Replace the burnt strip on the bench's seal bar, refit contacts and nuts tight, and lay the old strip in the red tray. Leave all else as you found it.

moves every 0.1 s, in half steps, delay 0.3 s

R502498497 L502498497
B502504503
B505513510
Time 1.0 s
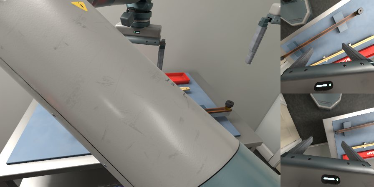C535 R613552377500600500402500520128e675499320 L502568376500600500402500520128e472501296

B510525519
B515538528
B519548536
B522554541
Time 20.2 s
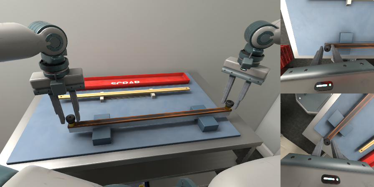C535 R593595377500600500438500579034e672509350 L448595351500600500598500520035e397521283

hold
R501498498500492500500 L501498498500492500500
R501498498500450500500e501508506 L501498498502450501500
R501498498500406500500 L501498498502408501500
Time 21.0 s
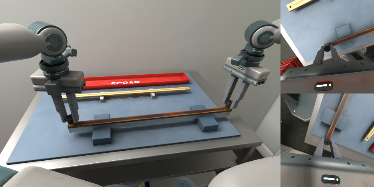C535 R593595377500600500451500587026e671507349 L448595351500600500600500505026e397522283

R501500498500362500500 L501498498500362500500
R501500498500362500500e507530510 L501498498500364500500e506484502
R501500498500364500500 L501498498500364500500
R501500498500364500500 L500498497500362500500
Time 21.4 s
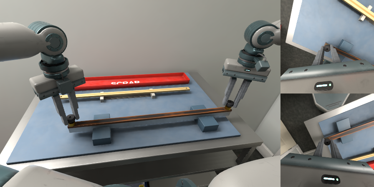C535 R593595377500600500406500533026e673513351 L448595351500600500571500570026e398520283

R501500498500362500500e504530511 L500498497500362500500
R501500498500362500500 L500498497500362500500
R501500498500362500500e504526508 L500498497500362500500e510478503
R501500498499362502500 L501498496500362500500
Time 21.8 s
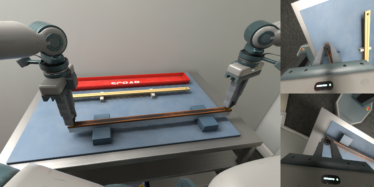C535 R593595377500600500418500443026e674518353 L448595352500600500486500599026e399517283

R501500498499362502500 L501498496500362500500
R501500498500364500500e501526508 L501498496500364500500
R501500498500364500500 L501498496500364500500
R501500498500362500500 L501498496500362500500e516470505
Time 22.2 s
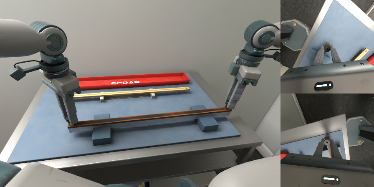C535 R593595377500600500487500401026e675523354 L448595352500600500417500556026e400513282

R501500498500362500500 L501498496500362500500
R501500498500362500500e500522507 L502498497500362500500
R501500498500362500500 L502498497500364500500
R501500498500362500500 L502498497500362500500
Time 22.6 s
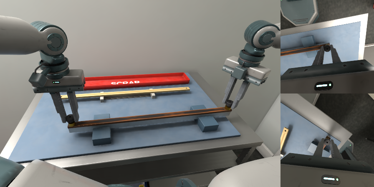C535 R593595377500600500565500424026e676527356 L448595352500600500403500476026e403507282

R500500497500362500500e500522507 L502500497500362500500
R500500497500364500500 L502500497500362500500
R500500497500364500500 L502500497500362500500
R500500497500370500500e497522508 L502500497500370500500
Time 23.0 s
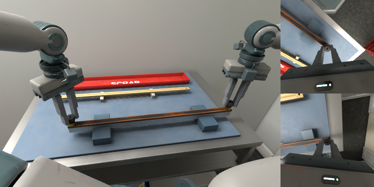C535 R593595377500600500600500497026e676531357 L447595352500600500453500412026e407500282

R500500497500408500500 L502500497501410498500
R500500497500452500500 L502500497500454500500
hold
hold
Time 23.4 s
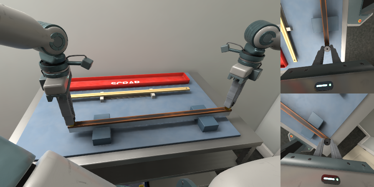C535 R593595377500600500572500570026e676535358 L447595352500600500531500405026e414490283

hold
R501500498500502500510 L502500497500502500510
R501500498500512500508 L502500497500512500508
R501500498500550500500 L502500497500550500500
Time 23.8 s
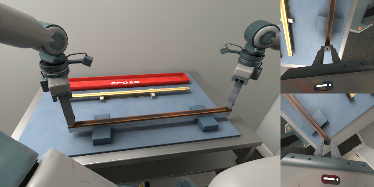C535 R593595377500600500562500578026e676536358 L447595352500600500542500409026e416488283

R501498498500594500500e500486497 L501498498500594500500
R500498497500624500500 L501498498500624500500
R500498497500634500500 L500498500500634500500
R502500497500636500500e499478494 L501498498500636500500
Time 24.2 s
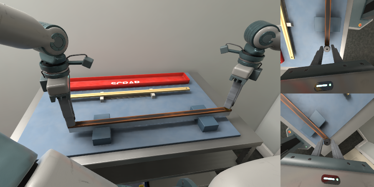C535 R593595377500600500574500567034e676536358 L448595351500600500527500404034e415489283

R502500497500636500500 L501498498500636500500
R501498498500638500500 L501498498500636500500
R501498498500638500500e496476495 L501498498500638500500
R501498498500638500500 L501498498500638500500
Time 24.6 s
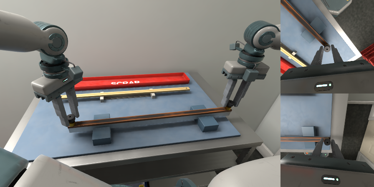C535 R593595377500600500600500493034e676532357 L448595351500600500449500414034e408498282

R501498498500638500500 L501498498500638500500
R501498498500636500500e496476495 L501498498500636500500
R501498498500636500500 L502498497500636500500
R501498498500638500500 L501498498500636500500e487532508
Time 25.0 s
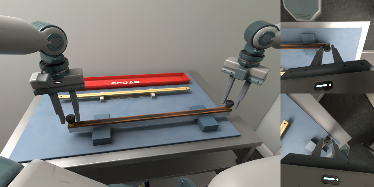C535 R593595377500600500561500421034e676528356 L448595351500600500402500480034e403506282

R502500497500638500500 L501498498500638500500
R501498498500638500500e495474494 L501498498502638501500
R501498498500636500500 L501498498502638501500
R501498498500636500500e493470492 L502498497500636500500
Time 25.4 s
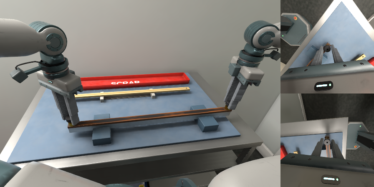C535 R593595377500600500483500402034e675524355 L448595351500600500419500559034e401512282

R502498497500638500500 L501498498500636500500
R501498498500638500500e492470491 L501498498500638500500e494522508
R501498498500638500500 L501498498502638501500
R501498498500636500500e492470491 L501498498502638501500
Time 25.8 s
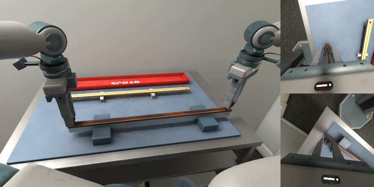C535 R593595377500600500415500447034e675519353 L448595351500600500490500600034e399516282

R501498498500636500500 L501498498500636500500
R503498500500638500500e490468490 L502498497500636500500
R503500500502638501500 L502498497500638500500
R502500497502638501500 L502498497500638500500e495518506
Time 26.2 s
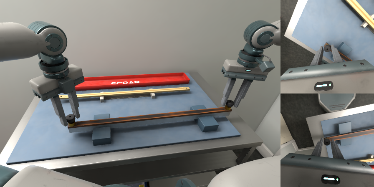C535 R593595377500600500404500527034e673514352 L447595352500600500567500574034e398520283

R502498497502630501500 L501498498500630500500
R501498498500590500500 L501498498500590500500
R501498498500546500465 L501498498500546500465
hold
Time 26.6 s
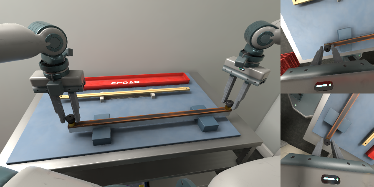C535 R593595377500600500456500590034e672508350 L448595351500600500600500500034e397523283

R501498498500492500500e497496500 L501498498500492500500
R501498498500450500500e504510505 L501498498500450500500
R501498498500406500500 L501498498500406500500
R501498498500376500500e513534512 L501498498500378500500
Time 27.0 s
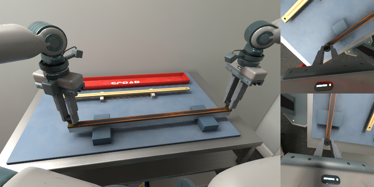C535 R593595377500600500484500599026e670506349 L448596351500600500596500471026e396524284

R501498498500366500500 L501498498502366501500
R501498498500364500500e512534511 L501498498502364501500e506486502
R501498498500364500500 L501498498500362500500
R501498498500362500500e509532512 L501498498500362500500
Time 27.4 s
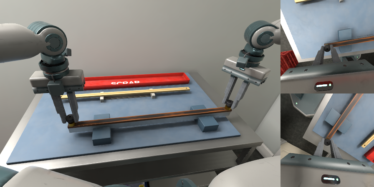C535 R593595377500600500434500575026e672509350 L448595351500600500597500525026e397522283

R501498498500362500500 L501498498500362500500
R501498498500362500500e507528510 L501498498500364500500e508482503
R501500498500364500500 L500498497500364500500
R501500498500364500500 L500498497500362500500
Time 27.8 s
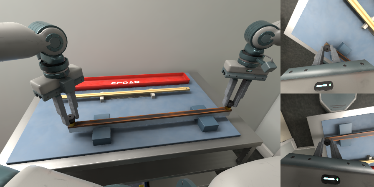C535 R593595377500600500400500502026e673514352 L448595351500600500547500589026e398520283

R501500498500362500500e503528510 L500498497500362500500
R501500498500362500500 L500498497500362500500
R501500498500362500500 L500498497500362500500e512476504
R500500497500362500500 L501498496500362500500
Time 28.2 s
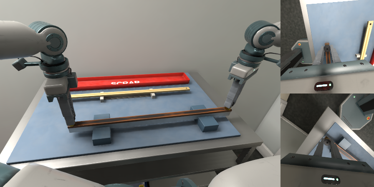C535 R593595377500600500431500428026e675520353 L448595352500600500466500594026e399516282

R500500497500362500500e501524508 L501498496500362500500
R500500497500362500500 L501498496500364500500
R500500497500364500500 L501498496500364500500
R500500497500364500500e498524509 L501498496500362500500e519464505
